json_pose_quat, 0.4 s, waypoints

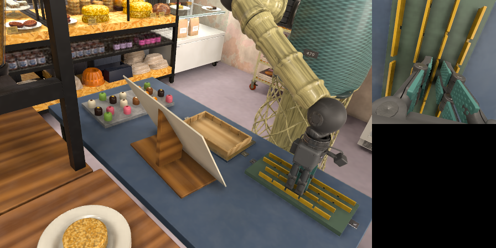R 761 206 35, -1 1 -100, 99 -13 -1, 18. Camera 1456 272 586, -69 -48 -54, -61 78 10
{"arm": {"position": [0.761, 0.206, 0.035], "rotation": [0.006, -0.750, -0.661, 0.002], "gripper": 0.018}}

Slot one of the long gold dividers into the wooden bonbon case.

{"arm": {"position": [0.762, 0.206, 0.035], "gripper": 0.000}}
